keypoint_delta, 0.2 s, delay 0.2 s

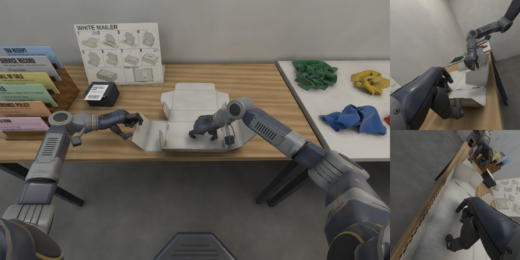R 35 585 421, 1 99 15, -99 -1 11, 41, tips 15 8 118, 15 85 119, 6 43 74, -10 40 66, -22 39 59. L -228 522 413, 62 79 6, -70 58 -43, 28, tips 18 -19 106, 16 -79 108, 6 -44 74, -10 -40 66, -22 -39 60. Base. Head 0 52. Camera 1376, 0 78 62, 100 0 0

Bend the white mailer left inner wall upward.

R500513501507500498498501499t500501501i500503501m500500499r500500499l500500500 L547489504490506496498503500t498503501i500501501m500500500r500500500l500500500 B500500499
